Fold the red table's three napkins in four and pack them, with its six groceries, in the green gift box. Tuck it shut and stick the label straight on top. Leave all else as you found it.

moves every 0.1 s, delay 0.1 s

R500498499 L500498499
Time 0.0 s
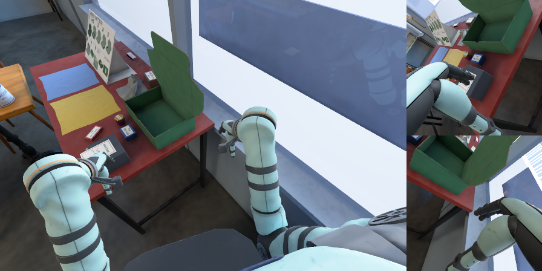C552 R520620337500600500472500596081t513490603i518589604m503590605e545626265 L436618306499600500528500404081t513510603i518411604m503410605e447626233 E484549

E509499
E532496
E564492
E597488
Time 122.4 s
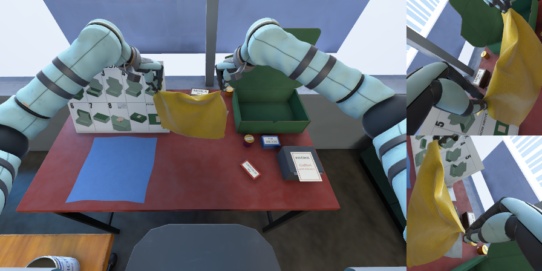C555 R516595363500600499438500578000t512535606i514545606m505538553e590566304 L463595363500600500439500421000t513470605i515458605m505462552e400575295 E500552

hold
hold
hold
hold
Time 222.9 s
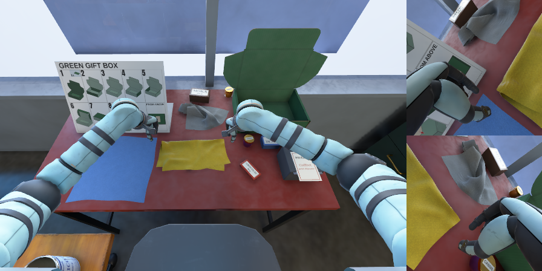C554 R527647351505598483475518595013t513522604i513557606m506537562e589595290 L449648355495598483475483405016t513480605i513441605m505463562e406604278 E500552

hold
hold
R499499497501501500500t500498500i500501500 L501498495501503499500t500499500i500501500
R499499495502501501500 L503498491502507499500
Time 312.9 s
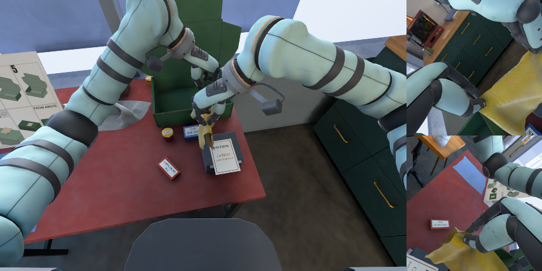C558 R502585312498600500400498500000t512533603i514545604m505538553e594564300 L501585338502600500400502499000t513467603i514455604m505462553e430581303 E500552

Re499506510 Le498507512
Re499507510 Le498507513
Re498507510 Le498507513
Re498507510 Le499507513
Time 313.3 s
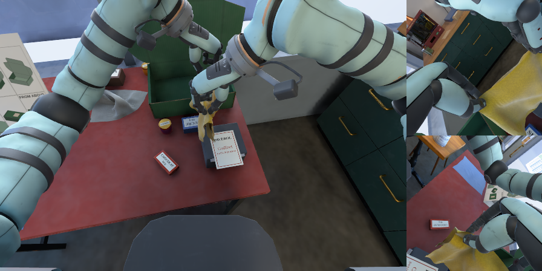C560 R502573306498600500400498500000t512533603i514545604m505538553e593555299 L501573333502600500400502499000t513467603i514455604m505462553e429573303 E500552

Re498507510 Le499507513
Re498507510 L499499498e499507513
Re498508510 Le499507513
Re497508510 Le500507513
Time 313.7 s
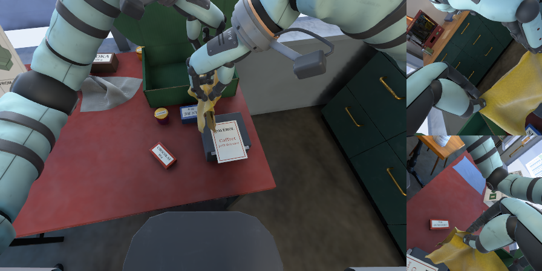C563 R502562300498600500400498500000t512533603i514545604m505538553e593546298 L501562327502600500400502499000t513467603i514455604m505462553e428565303 E500552

Re497507509 Le501506511
R500499499e498506507 L500499499e501504509
R500500498e499506505 Le500503507
Re499506504 Le501504505
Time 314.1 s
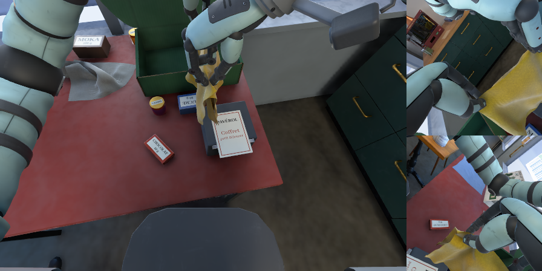C565 R502552295498600500400498500000t512533603i514545604m505538553e592538296 L501552322502600500400502499000t513467603i514455604m505462553e428556302 E500552

Re498505504 Le502504504
L500500499
hold
hold
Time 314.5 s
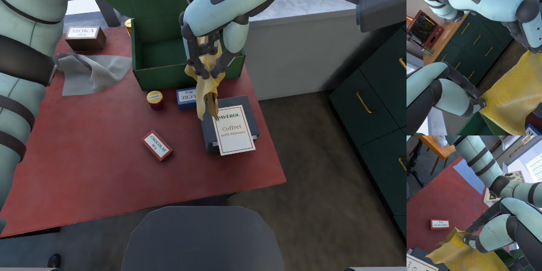C567 R502548292498600500400498500000t512533603i514545604m505538553e591535295 L501548319502600500400502499000t513467603i514455604m505462553e428553302 E500552

hold
hold
hold
E501498
E506481
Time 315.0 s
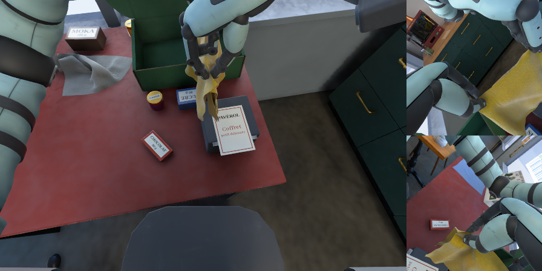C566 R502548293498600500400498500000t512533603i514545604m505538553e591536295 L501548320502600500400502499000t513467603i514455604m505462553e428553302 E500552

E514452
E522423
E526407
E525412
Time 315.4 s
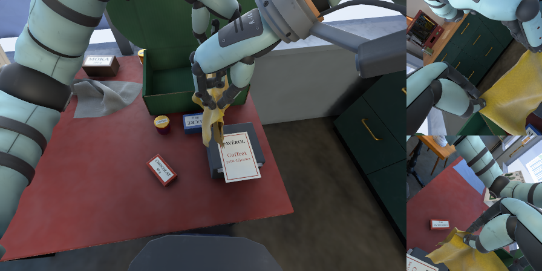C557 R505551290498600500400498504000t512533603i514545604m505538553e594538289 L506551317502600500400502504000t513467603i514455604m505462553e431556303 E503543

E518437
hold
hold
hold
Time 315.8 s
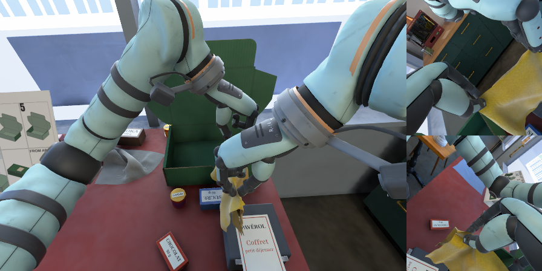C539 R510557286498600500401498513000t512533603i514545604m505538553e599545277 L513558313502600500401502512000t513467603i514455604m505462553e438563305 E508525

hold
hold
hold
R497499505 L497499504501500500500
R494499511501499500500 L493499510502499500500
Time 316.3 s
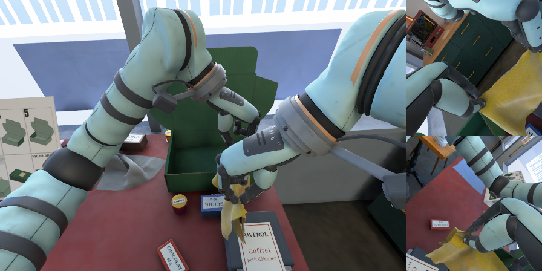C538 R510558286498600500401498513000t512533603i514545604m505538553e599545276 L513558312502600500401502513000t513467603i514455604m505462553e438563305 E508524

R491499517502498499500 L490499517503498500500
R490499522502498499500 L488499522504498501500
R489499524503498500500 L487499523505498501500
R489499524503498500500 L487498523505498500500
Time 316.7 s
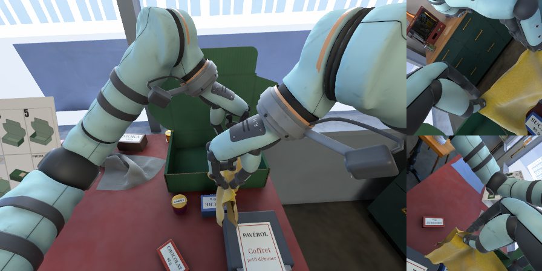C538 R507558293498600502401498511000t512533603i514545604m505538553e595546279 L509558320501600504401501511000t513467603i514455604m505462553e436563305 E508524

R489499523503498499500 L488498523505498500500
R490499523 L488499523505498501500e501503501
R490499523503499500500 L488499523505498501500e502504501
R490500524503498500500 L488499524505498500500
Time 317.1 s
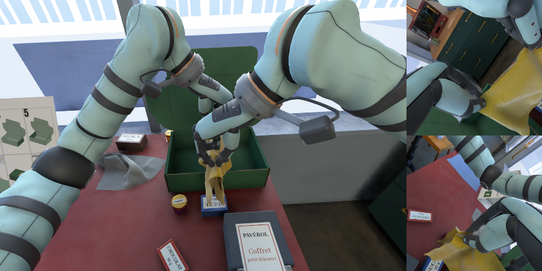C538 R502557304499600505400499508000t512533603i514545604m505538553e587546283 L504558331500599511400500508000t513467603i514455604m505462553e434562305 E508524

R490499523503498500500 L488498524505498500500
R490499523503498500500 L488499523505498500500
R490499524503498499500 L489498523505497500500
R490499524503498499500 L489499524505497500500
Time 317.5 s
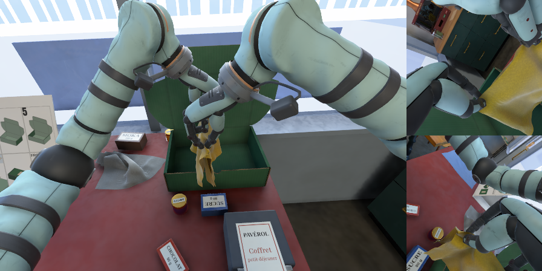C538 R498557315499600509400499504000t512533603i514545604m505538553e580546286 L499557342500598518400499505000t513467603i514455604m505462553e434562304 E508524

R490499526503498500500 L489500526506498500500
R490500529503498500500 L488500529506498500500
R490501530504498500500 L487501530506498500500t500495499
R490501530504498500500 L488501529506498500500e510499500
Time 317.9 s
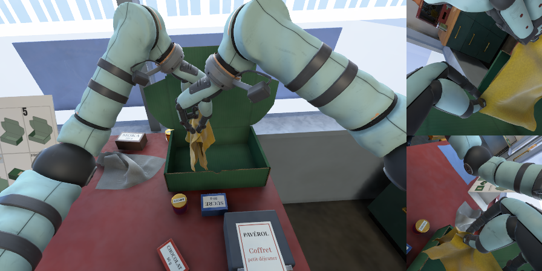C538 R493558327500599512400500501000t512533603i514545604m505538553e570546288 L493558354500597525400499502000t513467603i514455604m505462553e435561304 E508524

R491502527504498500500 L489502526506497500500
R492502523504498500500 L490503522506497500500
R493503516504499500500 L493503516506498500500t500495498
R495505510503499500500 L495504510506498500500
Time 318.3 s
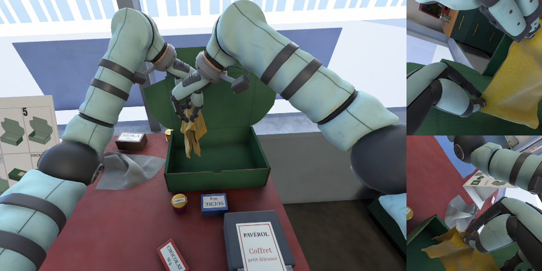C538 R489559340500599516400500497000t512533603i514545604m505538553e559545289 L488559367499595532400500498000t513467604i514454605m505462553e438561305 E508524

R497510505502499500500 L496510505505499500500
R498516502502500500500 L497517501503500500500
R498524500 L498524500502500500500
R499529499502500501500 L499529500502499500500
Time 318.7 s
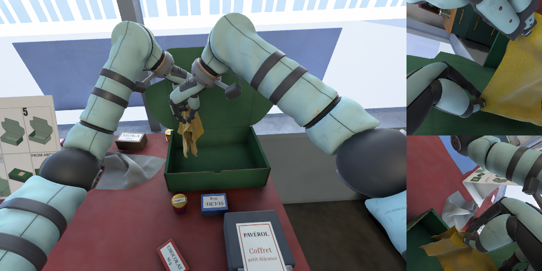C538 R487565344500598519400500497000t512533603i514545604m505538553e556547289 L486564371499592539400500497000t513467603i514454605m505462553e436566304 E508524

R500526499 L499525499
R500518499 L500518498501500500500
R500508498 L500509498
hold
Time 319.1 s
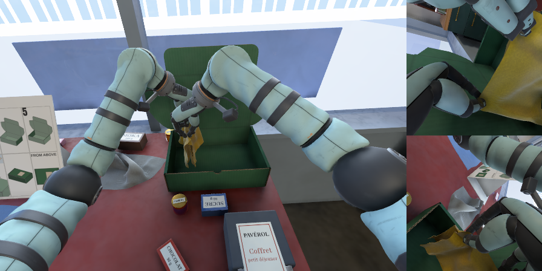C538 R486576344499598521400500497000t512533603i514545604m505538553e558555289 L485576371498591540400500496000t513467603i514454605m505462553e434574302 E508524

R501499498
hold
hold
hold
R502498498 L501498498
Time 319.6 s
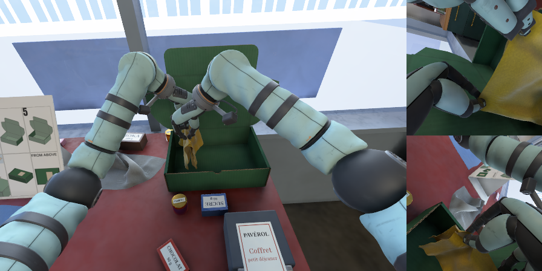C538 R486577344499598521400500497000t512533603i514545604m505538553e558556289 L485577371499591541400500496000t513467603i514454605m505462553e434575302 E508524

hold
hold
L501498499
hold
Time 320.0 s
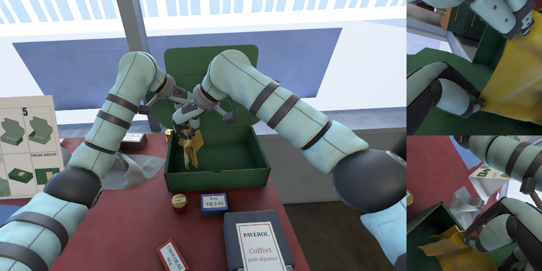C538 R486577344499598521400500497000t512533603i514545604m505538553e558556289 L485577371498591541400500496000t513467603i514454605m505462553e434575302 E508524

L501498498
hold
hold
hold
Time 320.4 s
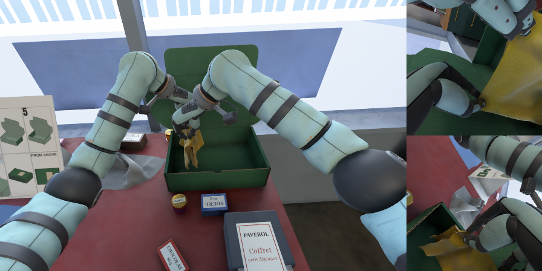C538 R486577344499598521400500497000t512533603i514545604m505538553e558556289 L486577371499591541400500496000t513467603i514454605m505462553e434575302 E508524

hold
R496502498 L495501498
R491506497 L490505498
R488510497 L487510498501500500500
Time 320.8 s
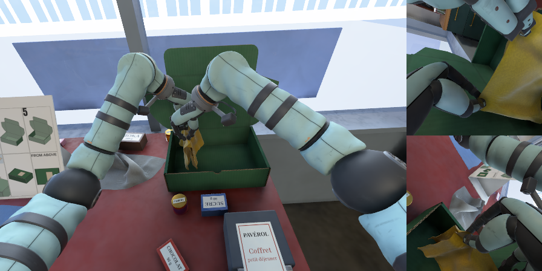C538 R485578344499598521400500496000t512533603i514545604m505538553e557556289 L484577371498591541400500496000t513467603i514454605m505462553e433575301 E508524

R488514498 L488514498
R494518498 L494519498501500500500
R501519498 L500520499e504515495
R506516498 L506515499
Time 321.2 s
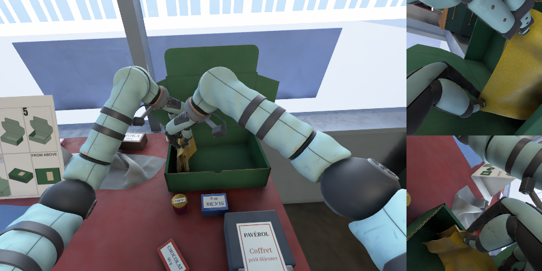C538 R481585344499598521400500497000t512533603i514545604m505538553e555560289 L480585371499591542400500496000t513467603i514454605m505462553e430581299 E508524

R511509498 L511510499
R517502499 L517502499
R522497499 L522497499
R525497499 L525496499
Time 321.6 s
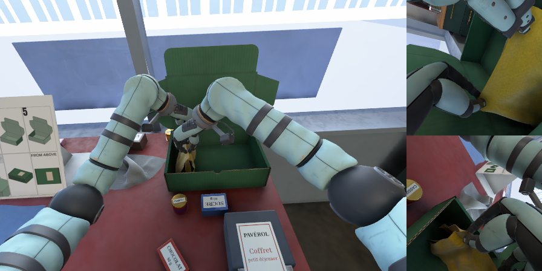C538 R487589344499598521400500496000t512533603i514545604m505538553e559564288 L486589371499591542400500496000t513467603i514454605m505462553e433584298 E508524

R525497500 L525498499
R524499500 L523498499
R523500499 L522500499
R522501499 L522501499
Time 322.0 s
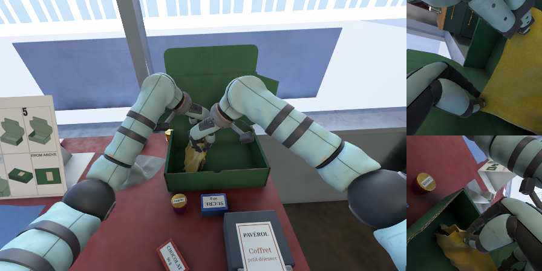C538 R496589344499598521400500497000t512533603i514545604m505538553e567565287 L495589371498591542400500496000t513467603i514454605m505462553e440582299 E508524

R522502499 L522502499
R522504500500500499500 L521504499
R521507499 L521505499
R520508499 L520508499
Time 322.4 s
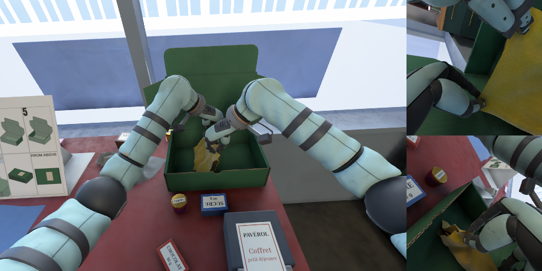C538 R507591345499598521400500497000t512533603i514545604m505538553e574568286 L506591372498591542400500496000t513467603i514454605m505462553e446580300 E508524

R519508500 L519509499
R518509499 L519509499501500499500
R518511499500500499500 L518510499
R517513500500500498500 L516512499500500499500
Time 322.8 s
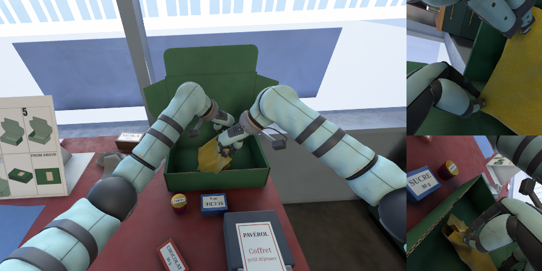C538 R514595345499598521400500497000t512533603i514545604m505538553e580571283 L513595372499591542400500496000t513467603i514454605m505462553e452580299 E508524

R516514500500500498500 L515513499500500498500
R515514499500500497500 L514514499501500497500
R513515499500500496500 L513515498501500497500
R512516499500500497500 L512516498500500497500
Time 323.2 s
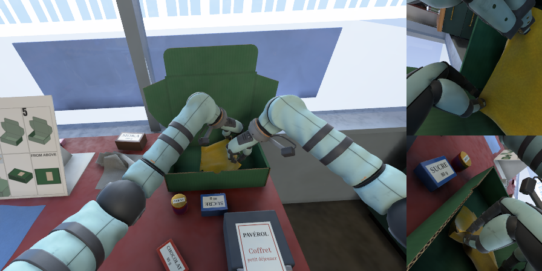C538 R522603345503598521400504496000t512533603i514545604m505538553e583574281 L521603372502591542400503496000t513467603i514454605m505462553e456581298 E508524

R512516499500500497500 L511516499500500496500
R512517499500500497500 L511517499500500496500
R510516499500500497500 L510517499501500497500
R507514499501500497500 L507513498501500498500
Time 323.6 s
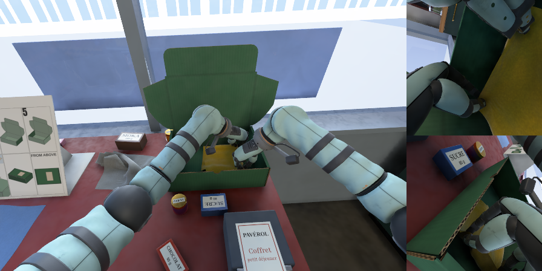C538 R528611345507598521400508496000t512533603i514545604m505538553e585577279 L527611373506590542400509496000t513467603i514454605m505462553e460583296 E508524

R505509499 L504509498
R502504499500500499500 L502504498500500499500
hold
hold
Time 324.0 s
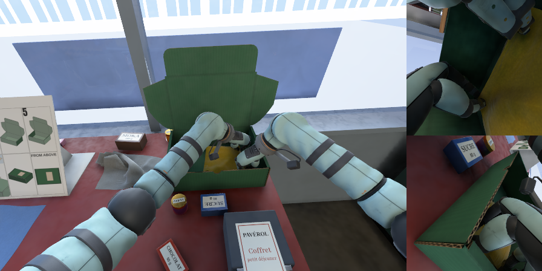C538 R530615346510597521401511496000t512533603i514545604m505538553e586579279 L529615373508590543401510496000t513467603i514454605m505462553e461584295 E508524

hold
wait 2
R498498499
hold
hold
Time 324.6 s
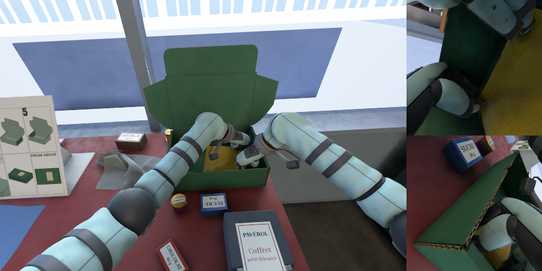C538 R529615346510597521401511496000t512533603i514545604m505538553e586579279 L529615373508590543401510496000t513467603i514454605m505462553e461584295 E508524

hold
Rt502504499i501497499 Lt501496499i501504498
Rt502498500i500503500m500499504 Lt500502500i500498500m500500502
Rt501491501i499510501m500499508 Lt500509501i499491501m500501505
Rt501489501i499511501m500499506 Lt500511501i499489501m500501506
Ri499510501 Lt500510501
Ri499505500m500500502
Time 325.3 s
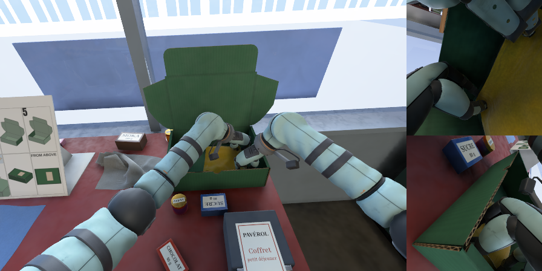C538 R529615346510597521401511496005t513527604i513552605m505536559e585579279 L529615373508590543401510496004t513473604i513448605m505463557e461584295 E508524

Rt500498500 Lm500500502
Rm500500502 Lm500500502
Rm500500502
Lm500500502
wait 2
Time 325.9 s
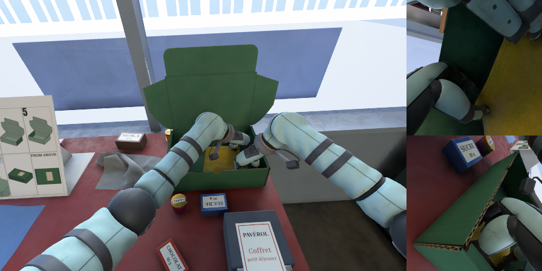C538 R529615346510597521401511496012t513522604i513557605m505536562e586579279 L529615373508590543401510496012t513478604i513443605m505463562e461584295 E508524

hold
L498498498
hold
L498498498
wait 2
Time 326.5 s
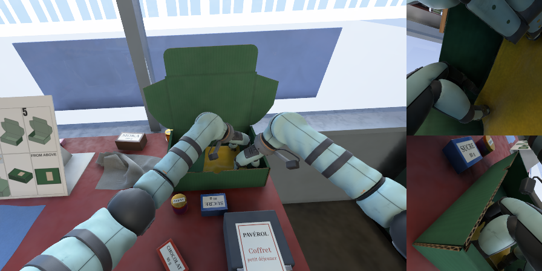C538 R529615346510597521401511496012t513522604i513557605m505536562e586579279 L528615373508590543401510496012t513478604i513443605m505463562e461585295 E508524

R499496499 L499496498
R499493499 L499493497
R499489498 L498489497
R498485498 L498486496
R498483499 L498482496
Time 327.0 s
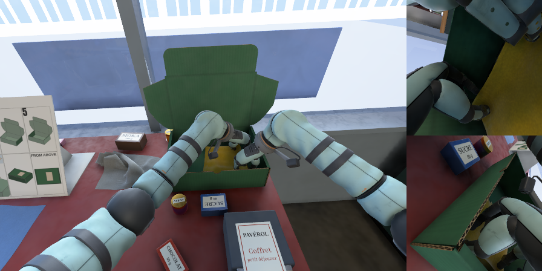C538 R529613346510597521401511496012t513522604i513557605m505536562e586578279 L528613372508590543401510496012t513478604i513443605m505463562e461584295 E508524

R498482499500500501500 L498480495499500501500
R497478498499500502500 L495477495
R496475497 L491473494498501501500
R496473496499500502500 L487470493498501502500e491488507
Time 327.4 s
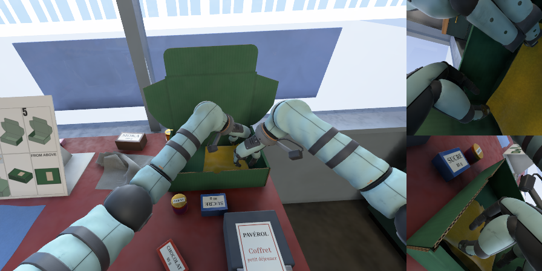C538 R528606345509597521401510496012t513522604i513557605m505536562e586574280 L528606371507591542401509496012t513478604i513443605m505463562e459583297 E508524

R497472495498500502500 L484469492498500502500e487487508
R498473494498500502500 L482471491498500502500e486489507
R498473494499500502500 L480473491497500502500
R499476492499501502500 L479476491497499502500
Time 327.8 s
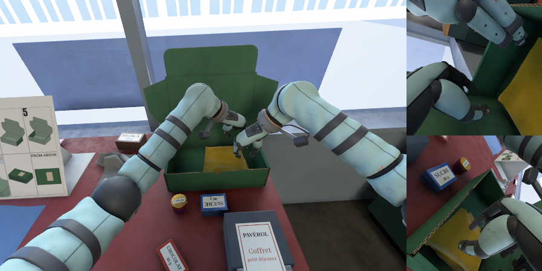C538 R527595344506598519400507496012t513522604i513557605m505536562e587568281 L522594368505592540400507496012t513478604i513443605m505463562e453579299 E508524

R500478490498503502500 L478478490497498501500
R500480487498503502500 L474480489497498501500
R500480484499503503500 L471481489497497501500
R500482480499503503500 L469483488497497501500
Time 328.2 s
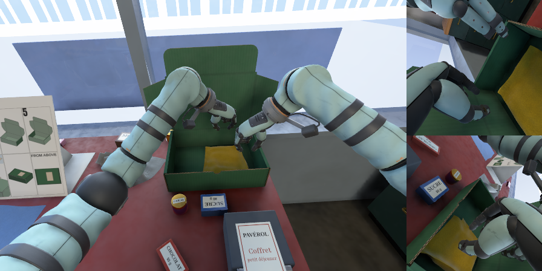C538 R527585341504599516400504499012t513522604i513557605m505536562e590564281 L512584365502593536400504494012t513478604i513443605m505463562e446578301 E508524

R501483478498503503500 L468485488497497500500
R501486482498503502500 L472488490497497500500
R500491486499502501500 L479492492
R500495492 L488496495499499501500
